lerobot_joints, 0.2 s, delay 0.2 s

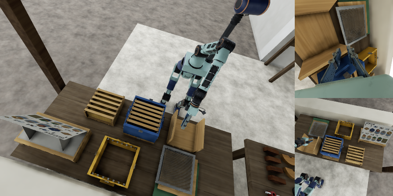R joints -14 40 -19 97 31 12 67, 705 -10 235, 55 -6 -83, 83 -1 56, 25. Torso joints 361. Base. Camera 1228 -304 1228, -55 -3 -83, -27 95 15
{"j1.pos": -14.5, "j2.pos": 40.1, "j3.pos": -18.6, "j4.pos": 97.1, "j5.pos": 31.1, "j6.pos": 12.1, "j7.pos": 66.5, "grip.pos": 18, "t1.pos": 360.9, "forward.pos": 0.0, "left.pos": 0.0, "turn_left.pos": 0.0}

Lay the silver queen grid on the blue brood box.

{"j1.pos": -1.6, "j2.pos": 46.0, "j3.pos": 2.3, "j4.pos": 99.2, "j5.pos": 28.2, "j6.pos": -18.6, "j7.pos": 64.2, "grip.pos": 18, "t1.pos": 360.9, "forward.pos": 0.1, "left.pos": -0.2, "turn_left.pos": 0.0}
